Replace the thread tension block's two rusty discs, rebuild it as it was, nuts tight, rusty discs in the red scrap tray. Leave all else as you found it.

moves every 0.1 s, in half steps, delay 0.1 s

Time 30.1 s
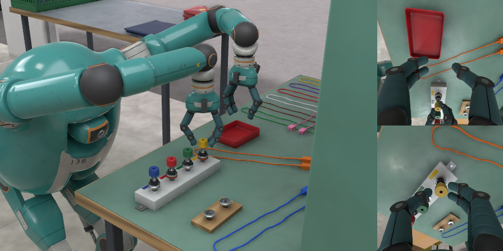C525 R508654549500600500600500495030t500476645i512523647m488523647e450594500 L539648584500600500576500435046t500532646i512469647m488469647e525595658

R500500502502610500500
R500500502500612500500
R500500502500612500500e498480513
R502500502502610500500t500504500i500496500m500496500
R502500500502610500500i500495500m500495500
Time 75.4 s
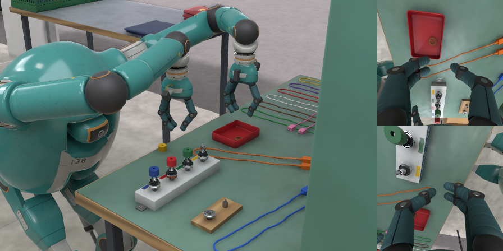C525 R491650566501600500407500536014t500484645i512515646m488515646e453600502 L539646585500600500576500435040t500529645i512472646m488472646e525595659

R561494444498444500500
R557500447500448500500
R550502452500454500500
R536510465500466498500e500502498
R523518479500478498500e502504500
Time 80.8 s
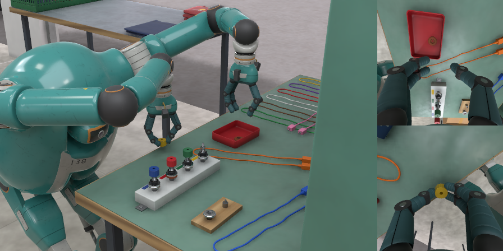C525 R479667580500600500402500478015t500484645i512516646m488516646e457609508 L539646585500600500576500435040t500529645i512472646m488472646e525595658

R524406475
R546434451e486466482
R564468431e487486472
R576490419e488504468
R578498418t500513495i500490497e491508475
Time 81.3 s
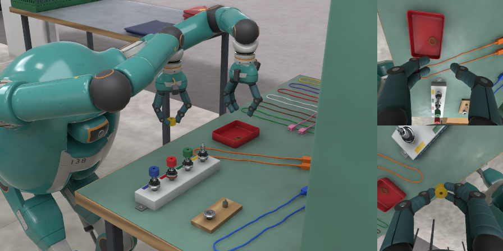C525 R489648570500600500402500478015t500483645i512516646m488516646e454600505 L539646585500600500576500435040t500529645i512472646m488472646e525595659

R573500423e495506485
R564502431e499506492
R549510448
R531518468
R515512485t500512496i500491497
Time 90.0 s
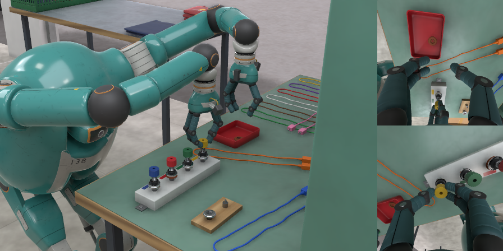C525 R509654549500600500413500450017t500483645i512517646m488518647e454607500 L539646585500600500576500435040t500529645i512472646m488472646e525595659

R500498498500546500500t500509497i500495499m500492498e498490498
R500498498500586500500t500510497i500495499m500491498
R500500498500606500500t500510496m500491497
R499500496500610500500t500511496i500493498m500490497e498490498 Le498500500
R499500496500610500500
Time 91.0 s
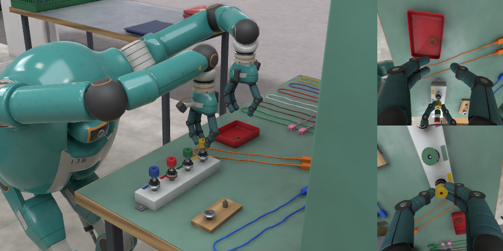C525 R508654549500600500450500586016t500484645i512516646m488517647e452603499 L539646585500600500576500435040t500529645i512472646m488472646e524594659

R498500498500610502500e496484501
R498500498500610500500t500508497m500491497
R498500500500612500500t500510496i500493498m500489496
R498498500502610500500t500511496i500492498m500488496
R500498500502610500500e496484501
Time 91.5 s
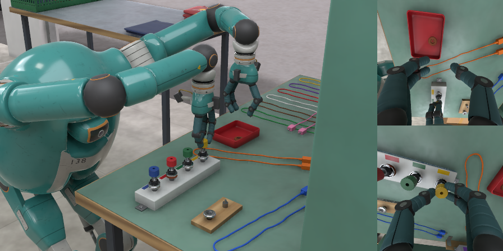C525 R508654549500600500539500592016t500484645i512516646m488518647e452600499 L539646585500600500576500435040t500529645i512472646m488472646e524594659

R500500500500610500500
R500500500500612500500t500510496m500489496
R500500500500612500500e497482505
R500500500500610500500t500509497i500494498m500491497
R500500500500610500500
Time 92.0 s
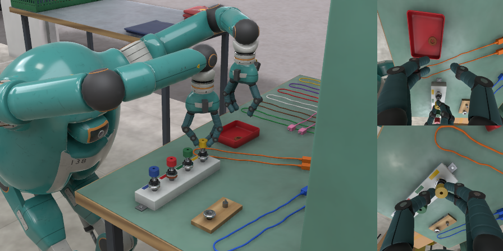C525 R508654549500600500599500514015t500484645i512516646m488517647e451597500 L539646585500600500576500435040t500529645i512472646m488472646e524594659

R500500500502610500500t500508497e497482505
R500500500502610500500i500495498m500492497
R502500500500612500500t500508497 L500500500
R502500500500612502500e496480511
R500500500502610500500
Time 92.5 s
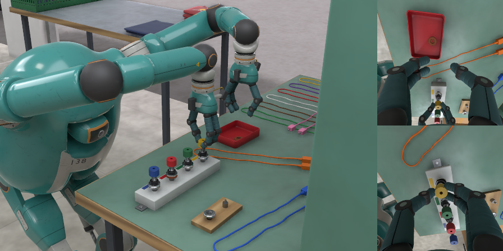C525 R508654550500600500554500416016t500483645i512516646m488517646e450592502 L539646585500600500576500435040t500529645i512472646m488472646e524594659

R502500500500610500500t500507498i500496499m500494498
R502500500500612500500t500502499i500499499m500498499e496480511
R500500500500604500500t500499500i500501500m500501500
R500500500500564500500t500498500i500502500m500502500
R500500500500524500500t500497500i500504500m500503500
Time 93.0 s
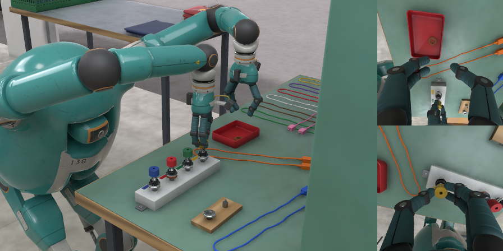C525 R508654549500600500458500409018t500482646i512516646m488517646e449587504 L539646585500600500576500435040t500529645i512472646m488472646e524595659

Rt500496500i500505500m500504500
Rt500495500i500506500m500504500
Ri500504501
R500500500500492500500t500498500
R500500500500454500500m500501500
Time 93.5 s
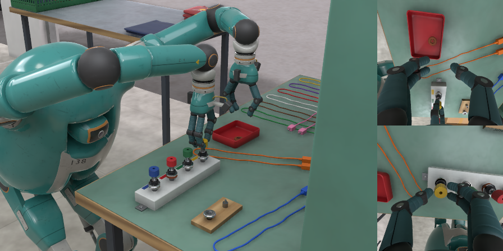C525 R508654549500600499448500414028t500477646i512522646m488522647e449587505 L539646585500600500576500435040t500529645i512472646m488472646e524595659

R498500500500412500500e505514493
R498500500500394500500
R498500500500390500500
R498500498500388500500e502518489
R498500498500390500500
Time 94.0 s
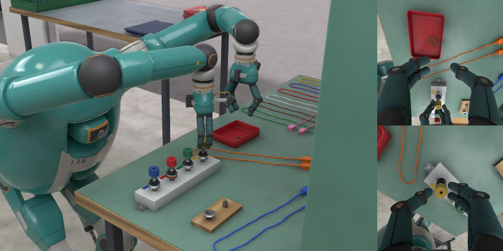C525 R508654550500600500510500400030t500476646i512523647m488523647e450591502 L539646585500600500576500435040t500529645i512472646m488472646e524594659

R500500498498390500500
R500500500498388500500e504514497
R500500498500390500500
R498500498500390500500
R500502498500390500500e501514494
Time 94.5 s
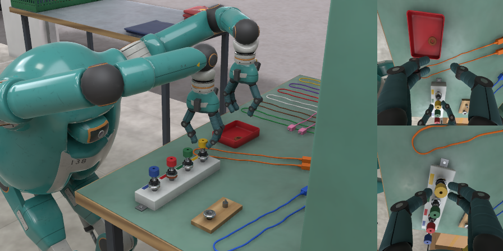C525 R508654549500600500590500457030t500476646i512523647m488523647e451595501 L539646585500600500576500435040t500529645i512472646m488472646e524594659

R500500498500390500500
R502500498500390498500
R502500498500388498500e504512497
R502500498498390500500
R502500500498390500500
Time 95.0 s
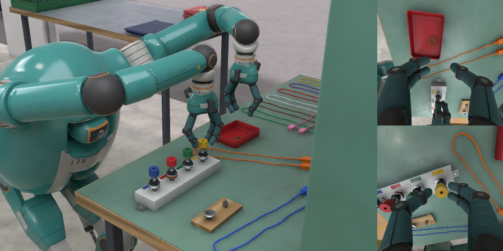C525 R508654549501600500577499564030t500476646i512523647m488523647e451599499 L539646585500600500576500435040t500529645i512472646m488472646e524594659

R502502500500390500500
R502500500500390500500e502510500
R502500500500390500500
R502498502498388498500e503504504
R502500502498390498500
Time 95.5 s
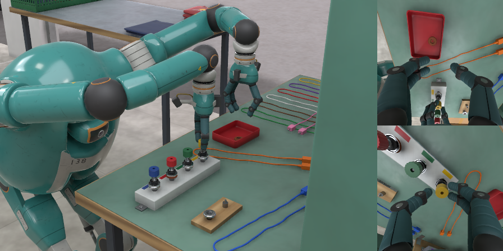C525 R508654548500600500495500600030t500476646i512523647m488523647e452603499 L539646585500600500576500435040t500529645i512472646m488472646e524594659

R502500502500390500500
R500500500500390500500e502508500
R500500500500388500500t500505500i500495500m500496500
R500500502498390500500m500495500
R500502502498398500500t500505500i500495500e500504502
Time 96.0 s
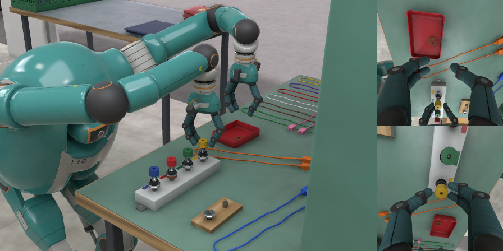C525 R509654549500600500412500547030t500476646i512523647m488523647e453605499 L539646585500600500576500435040t500529645i512472646m488472646e524594659

R500500502500436498500t500504500i500495500m500495500
R500500500500476500500t500505499i500496499m500497499
R500500500500496500500t500510496i500493497m500493497
Rt500508497i500495498m500494498
R500500500500508500500t500506498i500497499m500496499
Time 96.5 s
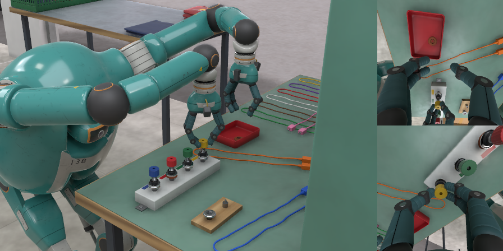C525 R509654549500600500401500489017t500482645i512516646m488517646e453606500 L539646585500600500576500435040t500529645i512472646m488472646e524594659

R500498500500546500500t500508497i500496498m500494498
R500498498500586500500i500495498
R500500498502606500500t500510496i500494498m500492497e498488498
R500500498502610500500t500510496i500493498m500491497
R498498498500612500500t500512496i500491498m500490497
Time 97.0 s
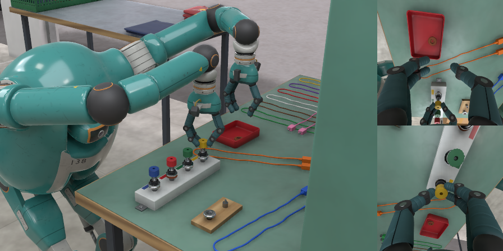C525 R509654549500600500409500541016t500484645i512516646m488517646e453605500 L539646585500600500576500435040t500529645i512472646m488472646e524594659

R500498498500612500500t500513495i500490497m500488496
R500500498500612500500t500514494e496486499
R498500498502610500500t500512495m500489496
R500498500502610500500t500510496i500492497m500490497
R500500500500612502500t500509496i500493497m500491497
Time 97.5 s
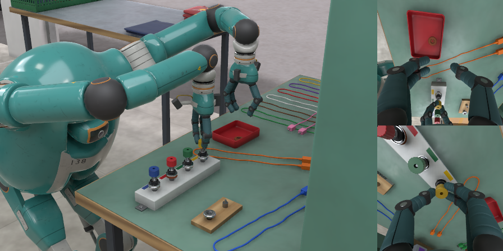C525 R508654549500600500488500599015t500484645i512515646m488517646e452602499 L539646585500600500576500435040t500529645i512472646m488472646e524594659

R500500500500612500500e496482503
R500500500500610500500t500508497i500493498m500492498
R500498500500612500500t500509497
R500500500500612500500t500510496m500491497
R500500500500610500500i500493497e496484503
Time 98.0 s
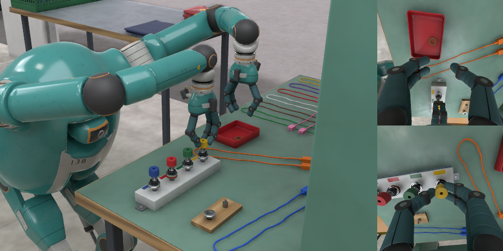C525 R508654549500600500580500561015t500484645i512515646m488517646e452599500 L539646585500600500576500435040t500529645i512472646m488472646e524595659

R500500498502612500500t500509496m500492497
R500500498502612500500t500508497i500494498m500493497e496484501
R500500500500610502500i500495498
R500500500500610502500t500509497i500494498m500492497e498480509
R500498498500612500500t500510496i500493497
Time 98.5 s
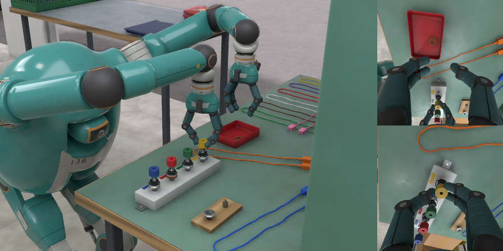C525 R508654550500600500596500473015t500484645i512515646m488517646e451596501 L539646585500600500576500435040t500529645i512472646m488472646e524594659

R500500498500612500500i500492497m500491497
R500500498500612500500e495480507
R500500498500610502500
R500500498500610502500t500508497i500494498m500493498
R500500498500610500500t500503499i500498499m500498499e496480509
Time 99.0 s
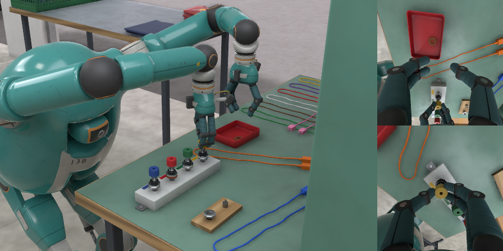C525 R508654550500600500526500403015t500483645i512515646m488517646e450591503 L539646585500600500576500435040t500529645i512472646m488472646e524594659

R500500500500602500500t500499500i500501500m500501500
R498500500500566500500t500498500i500503500m500503500
R498500500500524500500t500497500i500504500m500504500
Rt500496500i500505500m500504500
Rt500495500i500506500
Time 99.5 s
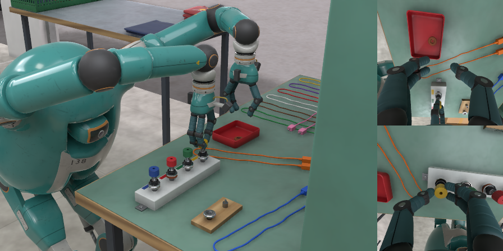C525 R508654549500600500448500415020t500481645i512517646m488519646e449588504 L539646585500600500576500435040t500529645i512472646m488472646e524594659

Rm500502500
R502500500500492500500t500498500
R500500500500454500500m500501500e499504496
R498500500500414500500
R498500500500394500500
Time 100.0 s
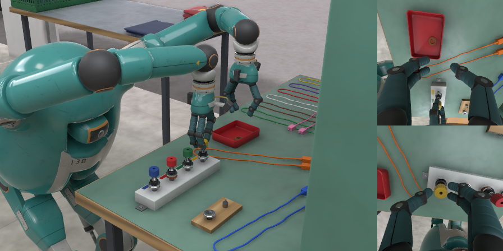C525 R508654549500600500454500411029t500476645i512523646m488522646e449588504 L539646585500600500576500435040t500529645i512472646m488472646e524594659

R498500498500390500500e504518491
R498500498500388500500
R498500498498388500500
R500500498498390498500e503514495
R500500500500390500500
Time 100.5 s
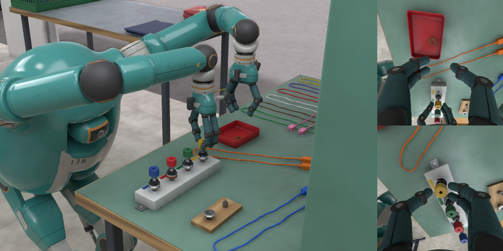C525 R508654549500600500549500413029t500476645i512523646m488523646e450593501 L539646585500600500576500435040t500529645i512472646m488472646e524594659

R500498498500390500500
R500500498500388500500e503514495
R500500498500388500500
R500500498500390500500
R500502498500390500500e501512496
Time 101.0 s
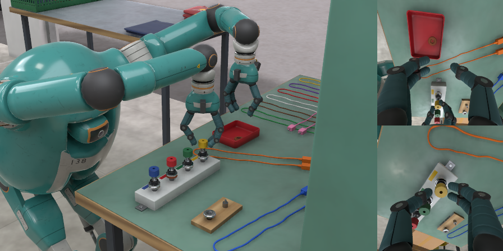C525 R508654549500600500600500507030t500476645i512523646m488523646e451597500 L539646585500600500576500435040t500529645i512472646m488472646e524594659

R502500498498390498500
R502500498498390498500
R502502500500390500500
R502500500500388500500e502510500
R502500500498388500500
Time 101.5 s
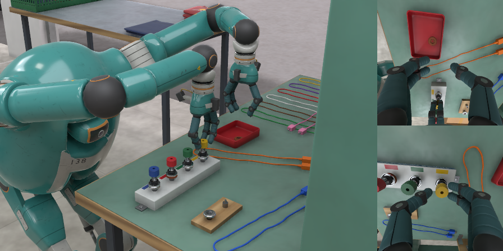C525 R508654549500600500545500589030t500476645i512523646m488523646e452602499 L539646585500600500576500435040t500529645i512472646m488472646e524594659

R502500500498390500500
R502500502500390500500e502506502
R502500500500388500500
R502500500500390498500
R500502502500390500500
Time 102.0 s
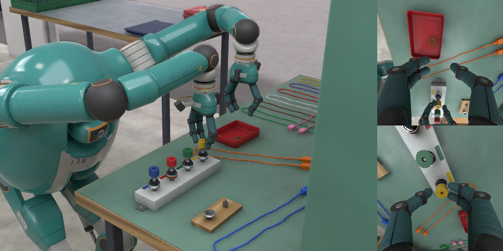C525 R508654549500600500455500589030t500476645i512523646m488523646e453604499 L539646585500600500576500435040t500529645i512472646m488472646e524594659

R500500502498388500500t500504500i500497500m500497500e500504502
R500500502498388498500t500505500m500496500
R500498502500396498500i500496500
R500500502500436500500t500505500i500496500m500496500
R500500502500476500500t500503500m500496500
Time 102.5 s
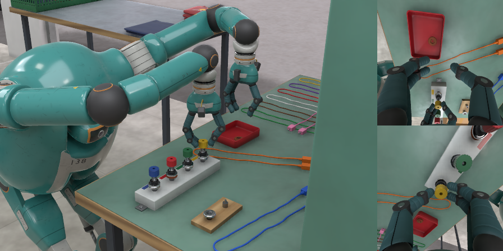C525 R509654549501600500400501499023t500480645i512521646m488520646e453606499 L539646585500600500576500435040t500529645i512472646m488472646e524594659

Rt500501500i500496500
Rt500503499i500499500m500499500
R500500500500508500500t500508497i500496499m500495498
R500502498500546502500t500514495i500493498m500491497e500494500
R500502498500588502500t500512495i500494498m500492497 Le500504502
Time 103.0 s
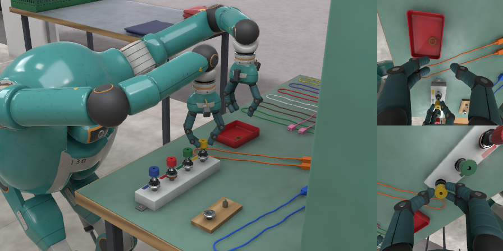C525 R509654549501600500400501491019t500482646i512517646m488518647e453607500 L539646585500600500576500435040t500529645i512472646m488472646e524594659

R500500498500608500500i500494498m500492497
R498500498500610500500t500512496i500493498m500490497e495488497
R498500498500610500500t500513495i500492497m500489496
R498500498500610500500t500515494i500490497m500487496
R498500500502612500500
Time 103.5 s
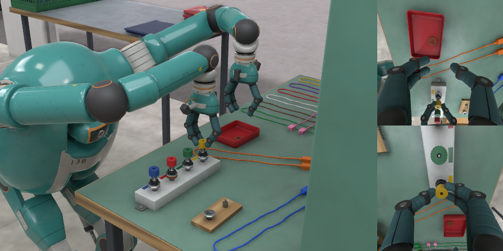C525 R508654549500600500433500574016t500484645i512516646m488517646e453604499 L539646585500600500576500435040t500529645i512472646m488472646e524595659

R498500500502612500500t500514494i500491497m500488496e498490498
R500500500500612500500t500513494i500492497m500489496
R500500500500610500500t500512495i500493497m500490496e496484501
R500500500500612500500
R500500500502612500500m500490497
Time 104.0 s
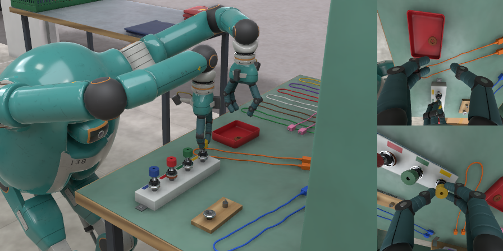C525 R508655549500600500529500596015t500484645i512516646m488517646e452602499 L539646585500600500576500435040t500529645i512472646m488472646e524595658

R500500500502610500500e498488500
R500500500500612500500
R502500500500612500500t500513495i500492497m500489496e497482505
R502500500500610500500
R502500500500610500500
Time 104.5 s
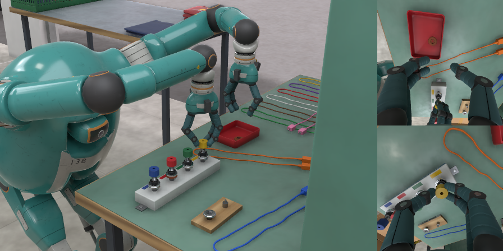C525 R507655549500600500597500524015t500484645i512516646m488517646e451598500 L539646585500600500576500435040t500529645i512472646m488472646e524595659

R502500498502612500500e496484503
R502500498502612500500
R502500498500612500500
R502500498500612502500e495480507
R502500498500610502500
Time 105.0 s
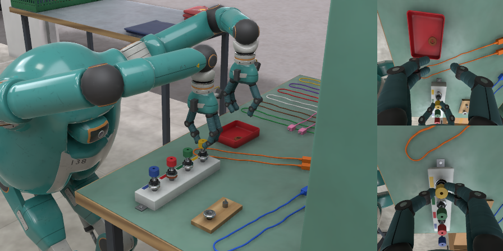C525 R508655550500600500570500429015t500484645i512516646m488517646e451594501 L539646585500600500576500435040t500529645i512472646m488472646e524595659

R500500498500612500500
R500500498500612500500t500510496i500494498m500492497e495480507
R500500498500610500500t500503499i500498499m500497499
R500500498500604500500t500499500i500501500m500501500
R498500498500564500500t500498500i500502500m500502500
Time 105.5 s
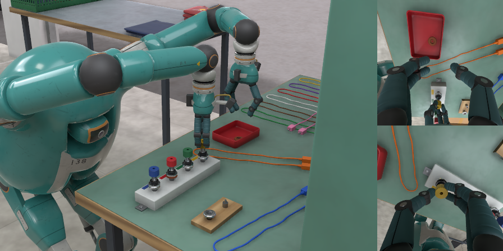C525 R509655550500600500475500403016t500483645i512516646m488517646e450589503 L539646585500600500576500435040t500529645i512472646m488472646e524595659

R498500498500524502500t500497500i500504500m500503500
Rt500496500i500505500m500505500
Rm500503500
Rt500497500i500501500
R500500500500492500500i500501500m500501500
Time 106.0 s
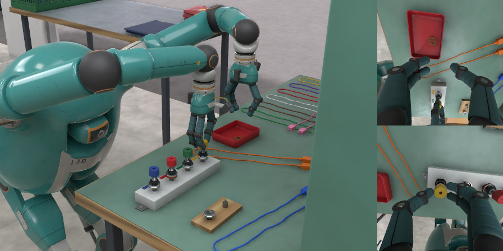C525 R508655549500600500448500415024t500479646i512520646m488521646e449588504 L539646585500600500576500435040t500529645i512472646m488472646e524595659

R500500500500454500500i500501501e500502498
R498500500500412498500t500499500
R498500500500392498500
R498500500500390500500m500501500e504520491
R498500500500390500500
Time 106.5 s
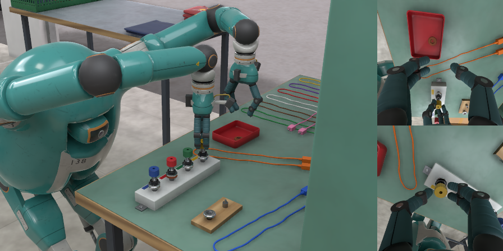C525 R508655549501600500500500400029t500476646i512523647m488522646e450591502 L539646585500600500576500435040t500529645i512472646m488472646e524595659

R500500500500390500500
R500500498498390500500e503516495
R500500498498388500500
R498500498500388500500e501512494
R500502498500390500500
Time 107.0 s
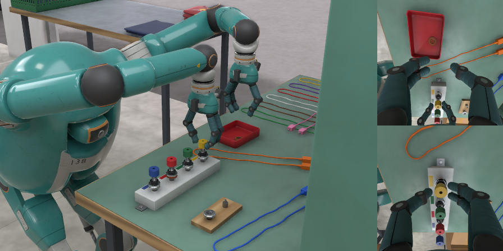C525 R508654549500600500586500448029t500476646i512523647m488523646e451596501 L539646585500600500576500435040t500529645i512472646m488472646e524595659

R500500498500390498500
R500500498500388500500e501512496
R502500498500390500500
R502500498498390500500
R502500498498388500500
